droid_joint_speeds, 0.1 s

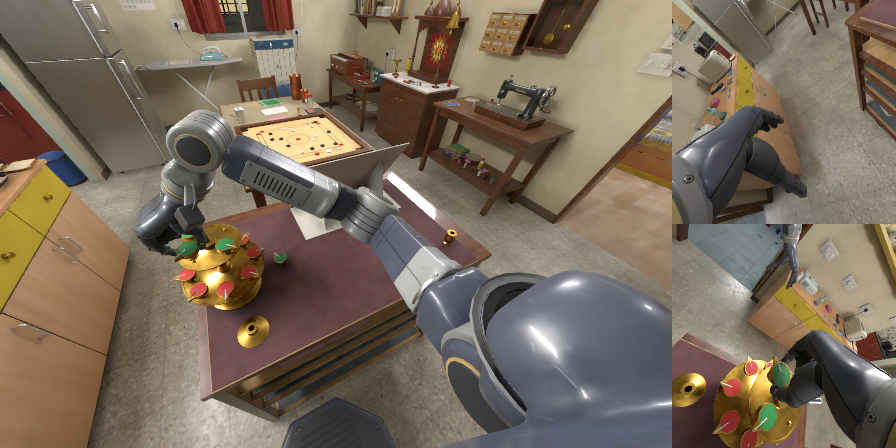R joints 1 81 -54 78 74 -85 -18, 482 119 1101, 14 -2 -99, 11 99 0, 22, tips 15 20 124, 14 69 126, 6 45 63, -11 42 56, -22 41 51. L joints 88 60 -52 84 63 -83 -18, 430 557 983, 0 0 -100, -100 -9 0, 96, tips 15 12 123, 21 -106 124, 4 -106 125, -13 -107 122, -28 -104 102. Torso joints 581. Base. Head -25 45. Camera 107 -32 1445, 64 -30 -71, -42 -91 0

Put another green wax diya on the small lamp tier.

[-0.11, -0.08, -0.05, -0.24, -0.08, 0.17, -0.17, 0.94, 0.000, 0.000, 0.000, 0.000, 0.000, 0.000, 0.000, 0.000, 0.000, 0.000, 0.000, 0.000, 0.000, 0.000, 0.000, 0.01, 0.00, 0.00, 0.02, 0.00, -0.01, 0.01, 0.00, 0.000, 0.000, 0.000, 0.000, 0.000, 0.000, 0.000, 0.000, 0.000, 0.000, 0.000, 0.000, 0.000, 0.000, 0.000, 0.000, 0.000, 0.000, 0.00, 0.00, 0.00]
